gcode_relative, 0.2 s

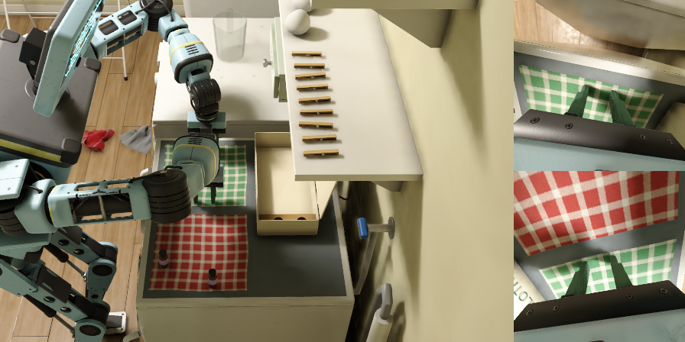R 445 19 20, 0 0 -100, -100 3 0, 38. L 449 236 15, -1 0 -100, 100 -3 -1, 38. Base. Camera 539 -1135 1359, 3 68 -73, 100 -3 2

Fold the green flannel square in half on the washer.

T1 G91 G1 X-0.2 Y0.1 Z-3.9
T2 G91 G1 X0.0 Y0.0 Z-4.2 A0.0 B0.0 C0.0 S37.2
